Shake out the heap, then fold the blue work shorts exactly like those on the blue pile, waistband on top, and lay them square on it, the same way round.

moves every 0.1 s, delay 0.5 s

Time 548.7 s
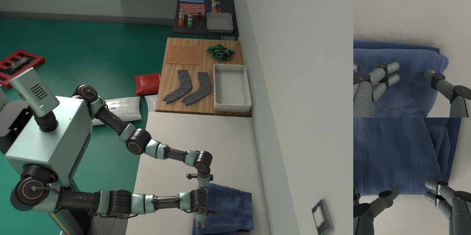C548 R533810376513599507485509402043t500469645i512530646m488529647e445753368 L539809410511599489517509598043t500531646i512470646m488470647e458753445

R499505500 L498505500
R499504500 L498505500
R498504500 L499504501
R498504500 L499503501
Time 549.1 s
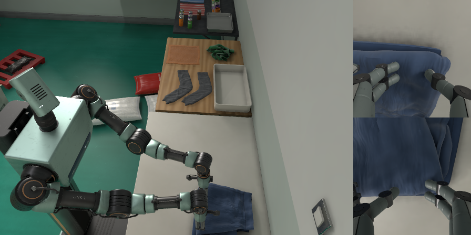C548 R533812376513599506485508402043t500469645i512530646m488529647e445754368 L538812410510599489517509598043t500531646i512470646m488470647e457754445

R498505500 L498504501
R498504500 L498505500
R498504500 L498505500
R498504501 L498504501
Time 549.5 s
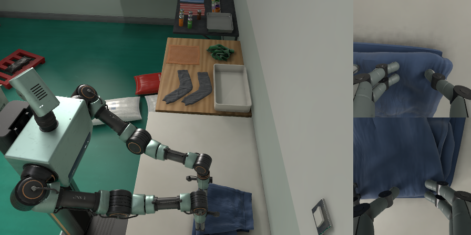C548 R533815376513599506485508402043t500469645i512530646m488529647e445753368 L538815410510599489517509598043t500531646i512470646m488470647e458754445

R498504501m500501500 L498504501
R498505500 L498505501500501500500
R498505500 L498504500
R498505500 L498505500
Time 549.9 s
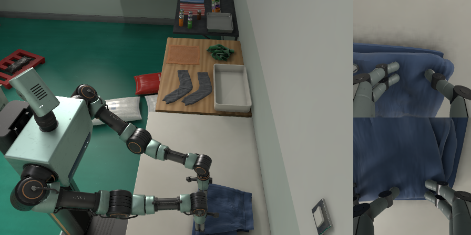C548 R533817376513599506485508402043t500469645i512530646m488529647e445753368 L538817410510599489517509598043t500531646i512470646m488470647e458754446

R498506500 L498506501t500501500
R498506500 L498506501
R498507500t500499501m500501500 L498506501
R498507500m500502500 L498507501
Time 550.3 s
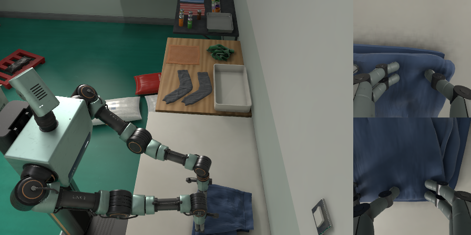C548 R533819376513599506485508402043t500469645i512530646m488529647e445753368 L538819410510599489517509598043t500531646i512470646m488470647e458753446

R499499500i500501501 L499499500
R498497500 L498498501
Lt500502500i500501501
hold
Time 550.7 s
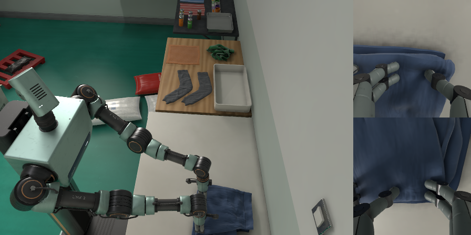C548 R533821376513599506485508402043t500469645i512530646m488529646e446752367 L538821410511599489518509598043t500531645i512470646m488470647e459753446

hold
Rm500501501
Lm500499500
hold
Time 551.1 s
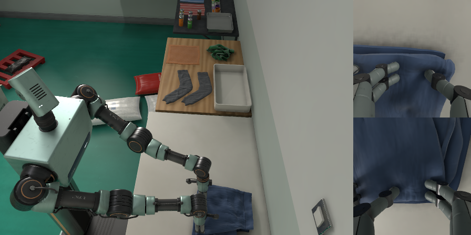C548 R533821376513599506485508402044t500469646i512530647m488530646e446751367 L539821410511599489518509598043t500531645i512470646m488470647e459752446

R498501500t500500499 Lt500501501
R498502500 L498502501i500500499
hold
R497502500 L498502501
Ri500501500
R498502500 L498502501
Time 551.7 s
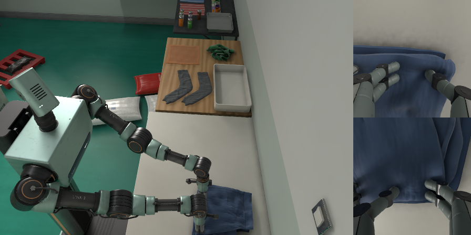C548 R533821376513599506485508402044t500469646i512530647m488530647e446752367 L538821410511599489518509598044t500531645i512470647m488470647e459753446

Rt500500501 L498503500
R498502500
L498502501
hold
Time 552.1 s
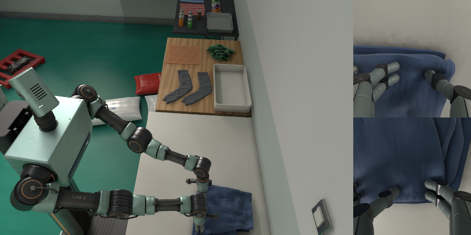C548 R533821376513599506485508402044t500469645i512530647m488530647e446752367 L538822410511599489518509598044t500531646i512470646m488470646e459752446

Rt500499500
Rm500500499 Li500499501
Rt500498500i500502500m500501499 Lt500503500i500498501m500498501
R498497500t500488500i500512500m500511500 L497497501t500513500i500488501m500488501
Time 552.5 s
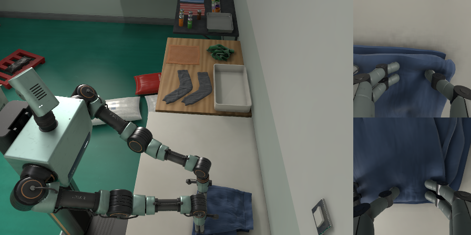C548 R533822376514599506485508402044t500469646i512530647m488530647e446751367 L539822410511599489518509598043t500531646i512470646m488470646e459752446

R498492500t500477499i500523499m500523499 L497491501t500524499i500477500m500477500
R498487500t500466498i500534498m500534498 L498487500t500535498i500466498m500466498
R497485500t500459495i500541495m500540496 L498484500t500542494i500459494m500469497
R497483500t500470497i500543491m500534496 L498482501t500544489i500471497m500475499
R498482501t500486500i500515499m500512501 L498482501t500527493i500489501m500486500
R499482505i500500502m500501502 L497483497t500502501i500491500m500487499
R499482505t500491497i500490505 L497483496t500489507i500492499m500486497
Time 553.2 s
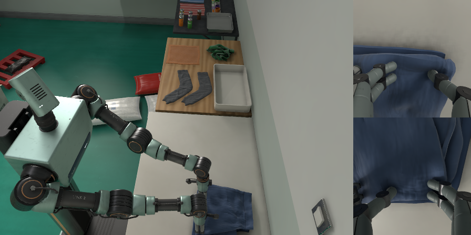C548 R533820376513599506485508402061t500460646i512538647m488538646e446752367 L538820410510599489518509598062t500540646i512461647m488461648e458753446

R498482504501500498500t500488495 L497483497t500487507i500490497m500484495
R498481503502499497500m500499501 L496482498497501500500m500484494
R498480501503499496500i500498501 L495482501495501500500i500492497m500484493
R498479498504499496500t500487495 L494483505495501500500i500492496m500484492
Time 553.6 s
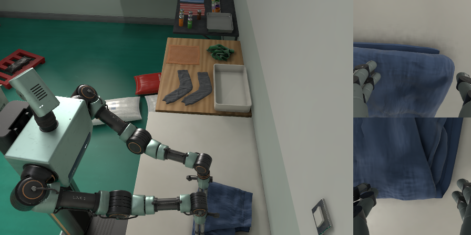C548 R533814375513599506484508402126t500431647i512584641m488579643e445754368 L539814411511599490518508598126t500588638i512431647m488435649e458754446

R498479494504499495500t500488495 L492484509495501501500m500484492
R499478491504499495500 L491485513495501501500
R500477488504500494500t500493497 L491487517495502501500i500503500
R501477485505501494500t500498499 L490488519495503501500i500505502m500496497
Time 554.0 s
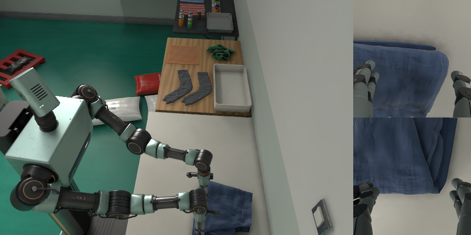C548 R533807375515599507485509402125t500432648i512575646m488575646e444756369 L539808412511599489518509598126t500577645i512428648m488432650e457755446

R502477484505502494500t500503502 L489489521496504502500i500505502m500504501
R499480487505502495500t500506503 L493487519495503500500m500510504
R497481488504500494500t500506503 L495487518495502500500m500510505
R497482488504499494500 L495488517494501500500m500508504
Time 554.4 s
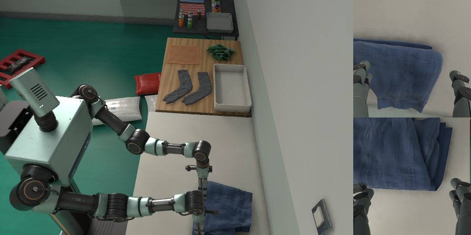C548 R532799373520597513489515402126t500421644i512574646m488574647e441760367 L537800416511598482516516597126t500575645i512420645m488419644e455759449

R498483490504498494500 L495488516494501501500m500505503
R498484490504498495500 L496490516494501501500
R499486490504498495500 L496491515494501500500
R499486490504498495500 L496491515494501500500
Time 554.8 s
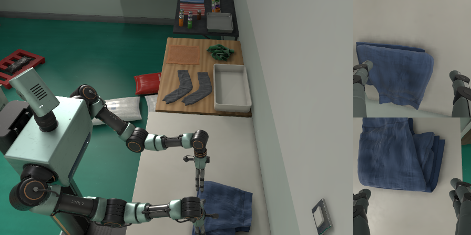C548 R532790367529594520491523403126t500420643i512574646m488574647e440762362 L534795423510596474519524595126t500575645i512425646m488417642e454764455

R498487490504498495500 L496491515494501500500
R498487490504499495500 L496492515495501500500
R499488491503499495500 L497493514495501501500
R499489492503498495500 L497493513495501501500
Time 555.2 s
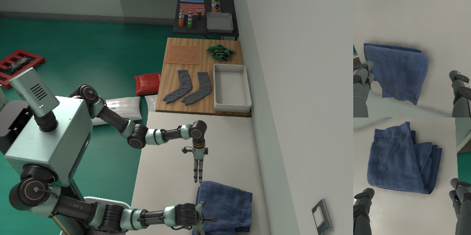C548 R532783362536590526495529404126t500424645i512574646m488574647e439764356 L532791430509594466520532593126t500575646i512426646m488425646e455766463

R499490492503498496500 L497494512496501500500
R499490492503499496500 L497495512496501500500
R499491492503499496500 L497494512496501500500
R498492492503499496500 L497494511496500500500
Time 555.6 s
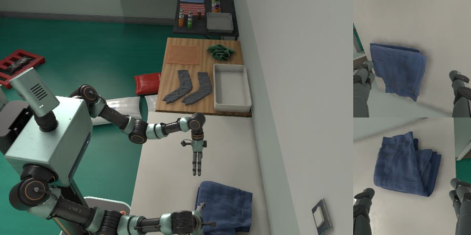C548 R532778358542585532500535406126t500424645i512574646m488574647e437765350 L531787436508590458521540589126t500575646i512426646m488426647e454768471

R499493495 L498496508497500500500
R499497498
hold
hold
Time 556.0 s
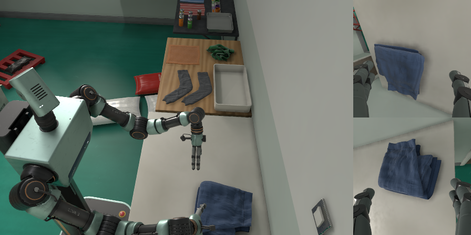C548 R532773355546581537505539408126t500424645i512574646m488574647e436765345 L530785442507587452522546586126t500575646i512426646m488426647e454768478

hold
hold
hold
L499500499
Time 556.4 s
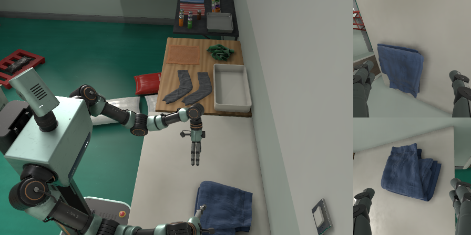C548 R532771353549578539507541409126t500424645i512574646m488574647e436765342 L530783445507585448522549584126t500575646i512426646m488426647e454768483

hold
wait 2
R499501503499500501500t500506500i500493500m500494500 L500499497501500500500t500494500i500506500m500506500
R500504506498500502500t500513500i500487500m500488500 L500500493502500500500t500488500i500512500m500512500
R500506508498501503500t500512500i500488500m500489500 L501500490503500500500t500489500i500512500m500511500
